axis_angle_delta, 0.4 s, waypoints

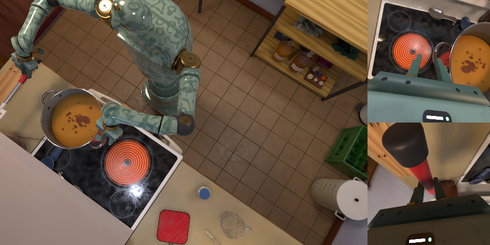R 559 -475 180, 58 -9 -81, -6 99 -16, 25. L 560 141 299, 57 -3 -82, -4 -100 1, 36. Base. Camera 422 476 1338, -13 -9 -99, -59 81 1

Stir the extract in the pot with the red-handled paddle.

right position: -2.0 0.5 10.8; rotation: -0.55 -0.05 0.83 23.6; gripper: 0.0
left position: 0.0 0.0 0.0; rotation: -0.54 0.12 -0.84 0.1
base: 0.0 0.0 0.0
